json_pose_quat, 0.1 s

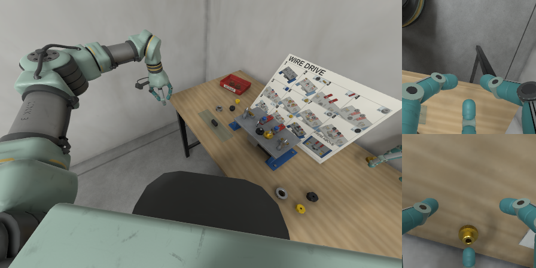R 399 -658 65, 0 0 -100, 86 51 0, 85, tips 0 -51 147, 44 25 147, -44 25 147. L 608 267 111, 0 1 -100, 13 99 1, 33, tips 0 24 146, 21 -13 147, -21 -12 147. Base. Camera 99 8 541, 60 8 -80, 14 -99 0
{"right": {"position": [0.399, -0.658, 0.065], "rotation": [0.002, 0.496, 0.868, 0.000], "gripper": 0.085, "thumb": [0.000, -0.051, 0.147], "index": [0.044, 0.025, 0.147], "middle": [-0.044, 0.025, 0.147]}, "left": {"position": [0.608, 0.267, 0.111], "rotation": [0.001, 0.066, 0.998, 0.003], "gripper": 0.033, "thumb": [0.000, 0.024, 0.146], "index": [0.021, -0.013, 0.147], "middle": [-0.021, -0.012, 0.147]}, "base": [0.000, 0.000, 0.000]}

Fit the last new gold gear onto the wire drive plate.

{"right": {"position": [0.399, -0.659, 0.065], "rotation": [0.001, 0.497, 0.867, 0.000], "gripper": 0.086}, "left": {"position": [0.609, 0.267, 0.111], "index": [0.021, -0.012, 0.147]}}
